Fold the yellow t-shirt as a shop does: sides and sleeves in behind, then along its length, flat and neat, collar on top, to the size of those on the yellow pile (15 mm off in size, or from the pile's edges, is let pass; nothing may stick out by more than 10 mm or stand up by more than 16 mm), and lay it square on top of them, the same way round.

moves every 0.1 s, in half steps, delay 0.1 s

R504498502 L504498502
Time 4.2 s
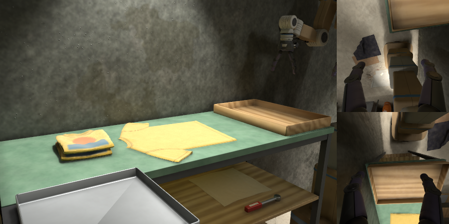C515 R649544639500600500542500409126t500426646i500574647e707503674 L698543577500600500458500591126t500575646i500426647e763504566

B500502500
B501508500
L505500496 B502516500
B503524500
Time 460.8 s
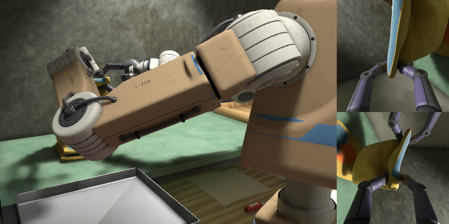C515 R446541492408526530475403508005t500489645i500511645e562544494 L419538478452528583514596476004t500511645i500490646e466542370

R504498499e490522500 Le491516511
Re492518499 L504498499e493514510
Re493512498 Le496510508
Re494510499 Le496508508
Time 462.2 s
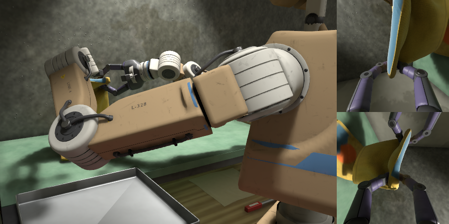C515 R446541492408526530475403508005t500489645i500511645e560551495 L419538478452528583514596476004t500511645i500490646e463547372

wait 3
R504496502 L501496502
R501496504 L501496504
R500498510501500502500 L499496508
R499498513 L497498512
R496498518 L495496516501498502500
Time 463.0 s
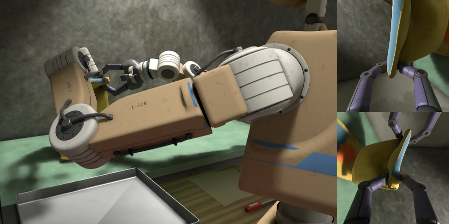C515 R446541493408526531476403508005t500489645i500511645e560551495 L418538479452528583514596476004t500511645i500490646e463547373

R494498519500500503500 L494496519
R494498522 L494498522501498502500
R492498526501500502500 L492498526503498500500
R491500529501498502500 L490500527503498500500
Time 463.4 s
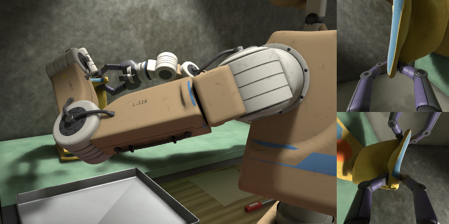C515 R443541497408525531477403508005t500489645i500511645e559550495 L416538484451527583513596476004t500511645i500490646e464546377

R490502530500498503500 L488500528501498502500
R491502531501500504500 L490500530501498502500
R490502530 L488500531501496502500
R489504533501500502500 L488502531502496503500
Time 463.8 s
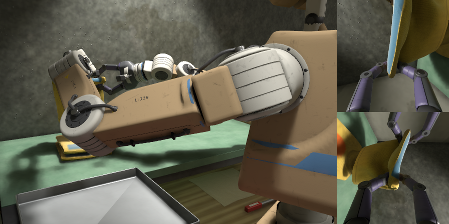C515 R440542503407523530478403507005t500489645i500511645e559549496 L413539490450526583513597478004t500511645i500490646e465544383

R489504533501498502500 L490504530
R491506531 L488506528503498500500
R490506530501500504500 L488504528503496500500
R491508529 L490504527
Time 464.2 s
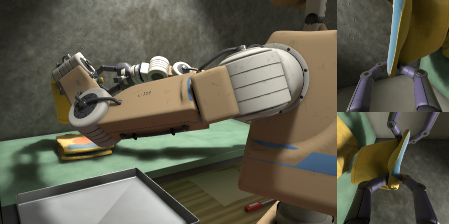C515 R437544511407522530479402506005t500489645i500511645e558546496 L409541497449524582513597479004t500511645i500490646e467542389

R493508528 L492506526501498502500
R493508525501500502500 L492506523501498502500
R495508521 L494506519
R497506517501498502500 L497504517501498502500
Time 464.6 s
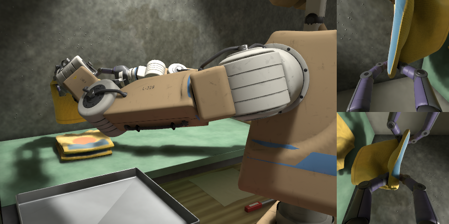C515 R433547517407520530481402506005t500489645i500511645e556542495 L406543504447523582513597480004t500511645i500490646e471538398

R499506513 L498504514
R501502509 L499504508
R504500505 L502500503
hold
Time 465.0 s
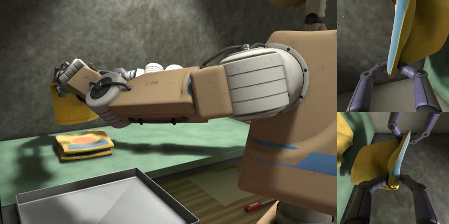C515 R432548520406519529482402505005t500489645i500511645e555540494 L405544506447523581512597481004t500511645i500490646e472536401

hold
hold
hold
hold
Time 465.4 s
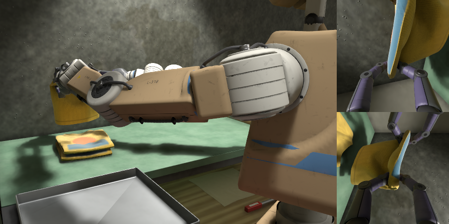C515 R432549520406519529482402506005t500489645i500511645e555540493 L404545507447523581512597481004t500511645i500490646e473536402

R512496499 L506496495
L508496494
hold
hold
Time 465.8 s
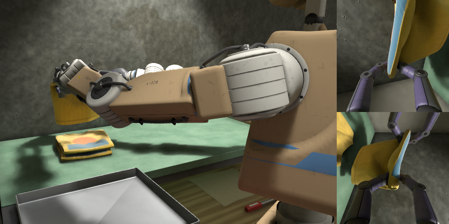C515 R432549520406519529481402506005t500489645i500511645e555541494 L405545506447523581512597481004t500511645i500490646e472537401

hold
hold
hold
hold
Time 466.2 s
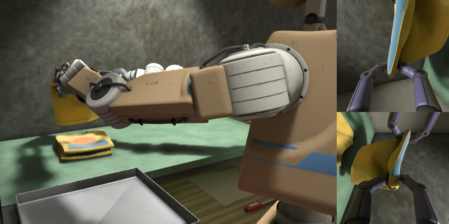C515 R432549520406519529481402506005t500489645i500511645e555540494 L405545506447523581512597481004t500511645i500490646e472537401

R506498498 L505498496
R508500497 L505500496
R509502496 L505504494502502499500
R509506496 L507506492
R508506494500498500500 L506506491500502500500
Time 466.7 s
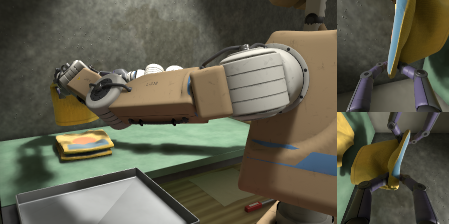C515 R432549520406519529481402506005t500489645i500511645e555541494 L405545506447523582512597481004t500511645i500490646e472537400

R509508491 L506508491
R510508493 L509508491500502500500
R510508493499500498500 L507508490
R509506491 L507506490500502500500
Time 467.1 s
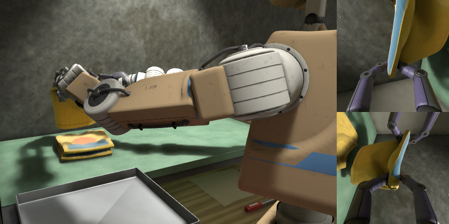C515 R433552518406520528481402506005t500489645i500511645e556543494 L405548505448523582512597481004t500511645i500490646e472540398

R510504490499498498500 L507506490
R512504489499498498500 L509504489
R512504489499500498500 L509504486499500498500
R512504489 L511506485
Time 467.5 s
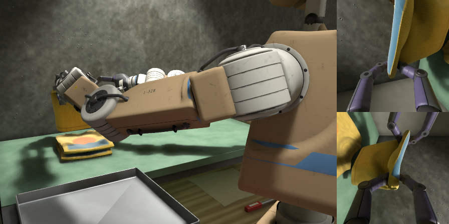C515 R434554516406521527480402506005t500489645i500511645e557545495 L406550503449523583512597481004t500511645i500490646e471543396

R511504487499500498500 L511504485497500500500
R512506486 L511506485
R512506486499500498500 L511508485497502500500
R511506487500500497500 L511508485
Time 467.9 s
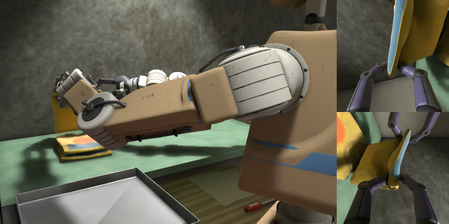C515 R435556514407523528478403507005t500489645i500511645e558548495 L408552500449525582513597479004t500511645i500490646e470546392

R511508487 L510510483499500498500
R511510487499500498500 L511512485499500498500
R512510486499500498500 L511512485497500500500
R511510485499500498500 L511512485497500500500
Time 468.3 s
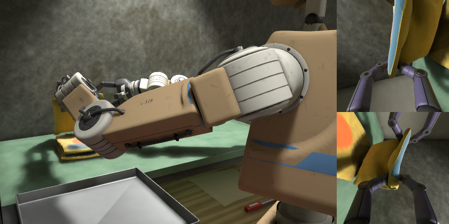C515 R436558511407525528477403507005t500489645i500511645e559551494 L410555496450526582514596478004t500511645i500490646e469549388

R511512485499500498500 L511512485499502498500
R511512487500500497500 L510514483499502498500
R511512487500500497500 L510514483497500500500
R511512485499500498500 L511514485497500500500
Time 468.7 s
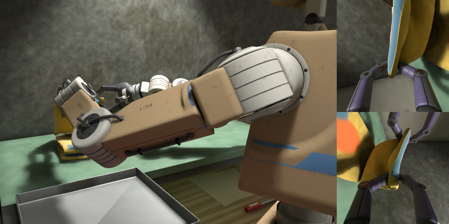C515 R438561508408526527475404508005t500489645i500511645e560553494 L411559493451528582515596476004t500511645i500490646e469552384

R513512483499500498500 L511514485e497504485
R513514483499500498500 L511516482499500498500e495504484
R511516485500500497500e502502499 L513518481498500497500e499508486
R511514485500500497500 L511516482496502498500e501508487
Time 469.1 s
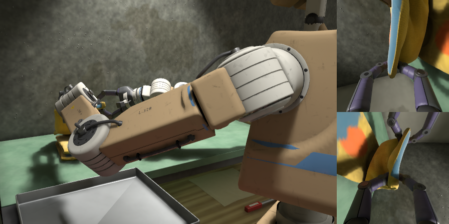C515 R439565504408528527473404509005t500489645i500511645e561556493 L413563489451530582516595475004t500511645i500490646e468554380

R511512485498500497500 L511514482
R511512487 L510514483497500500500
R511510487499500498500 L509510486
R509506491500500497500 L509508491499500498500
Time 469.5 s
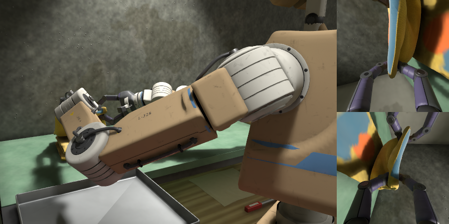C515 R441569501409530527471405509005t500489645i500511645e562558493 L415567485451532581517595472004t500511645i500490646e469557376

R506502495500500497500 L505504494498502497500
hold
hold
R504496499
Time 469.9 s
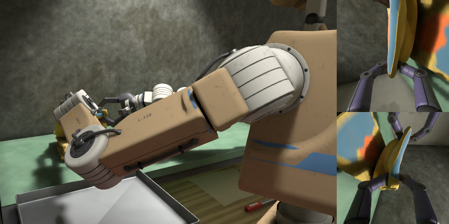C515 R442570500409532527470405509005t500489645i500511645e563558492 L415569484453534581518594471004t500511645i500490646e469557375

hold
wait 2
R501496502 L503496500
L501496502
hold
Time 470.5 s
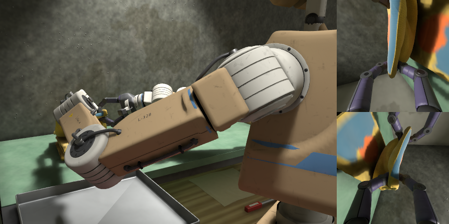C515 R441570500409532527470405509005t500489645i500511645e562558492 L415569484453534581518594471004t500511645i500490646e469557375

hold
hold
R503498498499500498500 L503498498498500501500
R505502496 L504502495
R507504492499500498500 L506506491497500500500
